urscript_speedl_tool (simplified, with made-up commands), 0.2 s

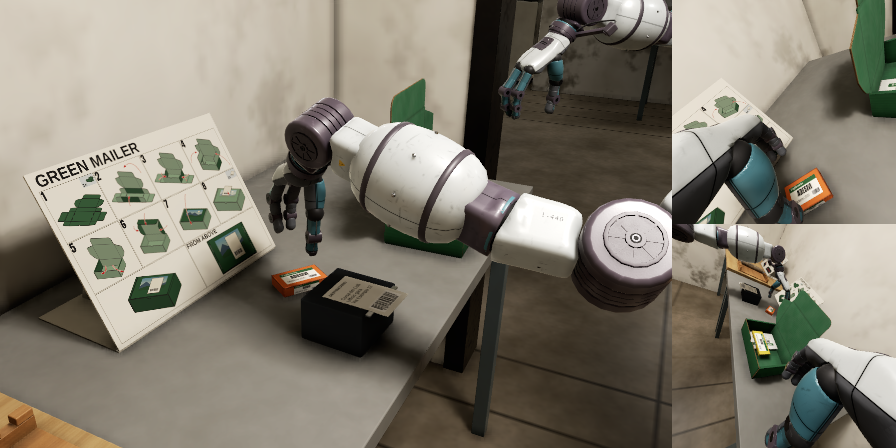R 458 372 1461, -1 100 2, -92 0 -39, 80, tips 21 8 153, 29 109 155, 6 108 154. L -65 487 1026, -3 100 2, 48 3 -87, 80, tips 22 -8 153, 29 -108 155, 6 -108 155. Base. Camera 596, 0 42 91, 100 0 0

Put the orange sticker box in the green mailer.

right: speedl(in_tool([0.000, 0.000, 0.000, 0.00, 0.00, 0.00]), a=5)
right: rq_move(83)
right: set_thumb([0.000, 0.000, 0.000])
right: set_index([0.000, 0.000, 0.000])
right: set_middle([0.000, 0.000, 0.000])
left: speedl(in_tool([-0.001, 0.007, 0.152, 0.00, 0.00, 0.04]), a=5)
left: rq_move(83)
left: set_thumb([0.000, 0.000, 0.000])
left: set_index([0.000, 0.000, 0.000])
left: set_middle([0.000, 0.000, 0.000])
set_base([0.000, 0.000, 0.00])
